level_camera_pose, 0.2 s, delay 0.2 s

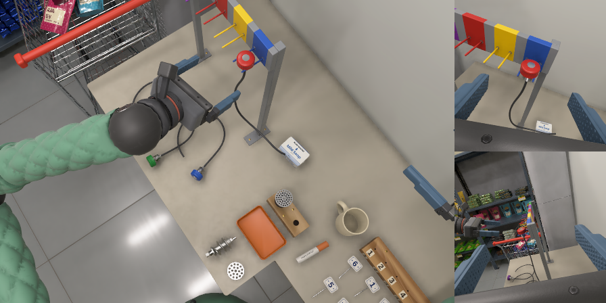R 337 618 178, -60 7 79, 80 5 60, 110. L -29 731 364, 61 43 66, 73 0 -68, 103. Camera 1312, 0 96 28, 100 0 0
R584655295440507579580505560110 L493683341561543566573500432103

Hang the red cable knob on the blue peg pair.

L489680337562543566573500432110
